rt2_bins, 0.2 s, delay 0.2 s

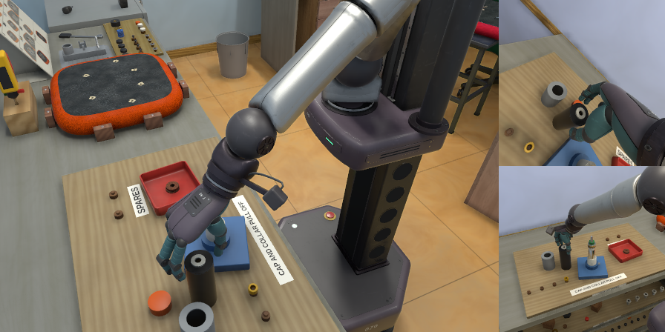R 538 335 910, 2 1 -100, 97 26 2, 60, tips 15 9 124, 23 84 125, 6 85 125, -10 40 66, -21 40 59. Camera 596 759 1478, -25 -72 -65, -94 34 0

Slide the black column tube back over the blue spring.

0 128 129 128 128 128 128 136 128 131 128 128 124 128 128 124 128 128 128 128 128 128 128
